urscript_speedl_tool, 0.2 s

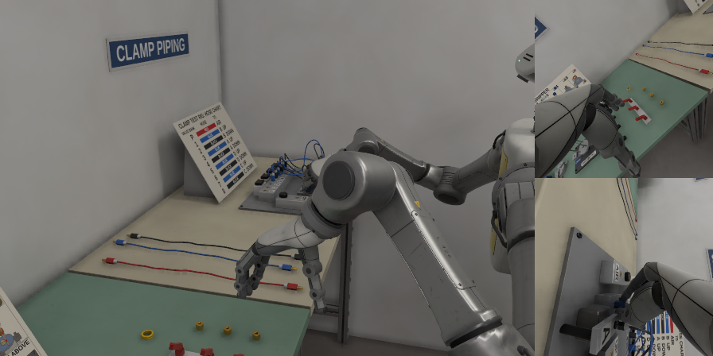R 130 552 1547, -40 69 60, -86 -5 -51, 3, tips 16 37 134, 17 64 135, 7 49 68, -11 47 60. L 24 417 678, 0 100 0, 89 0 -45, 104, tips 9 10 133, 25 -112 135, 7 -113 135, -11 -113 131. Base. Camera 1469, 0 32 95, 100 1 0

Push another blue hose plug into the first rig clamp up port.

speedl(in_tool([0.000, 0.000, 0.000, 0.00, 0.00, 0.00]), a=5) # right
rq_move(223) # right
set_thumb([-0.006, -0.036, 0.000]) # right
set_index([-0.004, 0.033, 0.001]) # right
set_middle([0.000, -0.005, 0.021]) # right
set_ring([0.000, -0.010, 0.022]) # right
speedl(in_tool([0.000, 0.000, 0.000, 0.00, 0.00, 0.00]), a=5) # left
rq_move(0) # left
set_thumb([0.000, 0.000, 0.000]) # left
set_index([0.000, 0.000, 0.000]) # left
set_middle([0.000, 0.000, 0.000]) # left
set_ring([0.000, 0.000, 0.000]) # left
set_base([0.000, 0.000, 0.00])
